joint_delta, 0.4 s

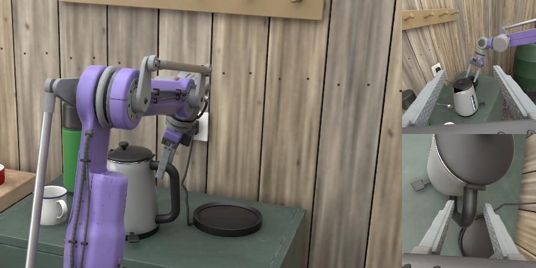R joints -1 12 98 21 68 83, 550 -86 179, 29 34 -89, 95 0 31, 49. L joints 55 -13 83 86 113 83, 322 251 469, 52 -84 -11, -85 -52 -2, 80. Torso joints 324. Camera -879 -630 734, 91 29 -29, 31 -95 3

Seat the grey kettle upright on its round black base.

R483540562494493518491
